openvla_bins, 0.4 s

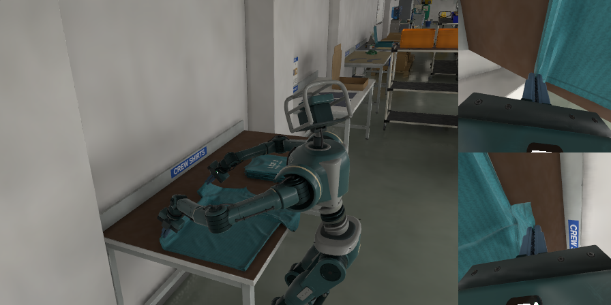R -113 157 2086, -59 58 56, -66 -74 7, 3. L -289 366 1739, -39 76 52, 81 55 -20, 3. Base. Camera 1829, -5 -93 -37

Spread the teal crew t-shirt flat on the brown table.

172 129 104 126 132 122 12 146 129 118 131 129 134 13 128 128 128
